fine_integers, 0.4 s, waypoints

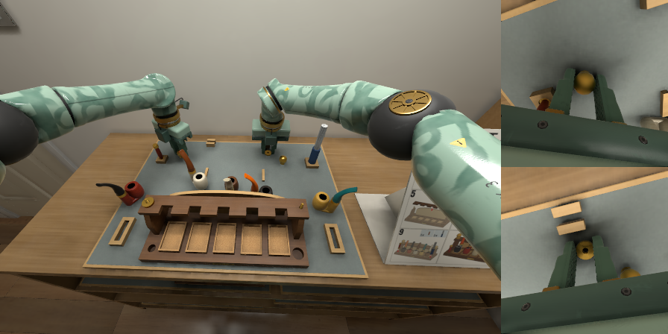R 677 -43 26, 17 0 -99, -1 -100 0, 21. L 648 253 32, 0 0 -100, -50 -87 0, 25. Base. Camera 198 3 455, 68 2 -73, 3 -100 0
67750,-4298,2637,31293,-103,2641,2148,64766,25288,3240,30343,-8129,-65,2514,0,0,0

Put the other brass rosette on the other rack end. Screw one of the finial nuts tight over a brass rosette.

63997,-4990,8213,31333,1726,2702,0,64768,25282,10096,30846,-6014,4,3,2,0,-3
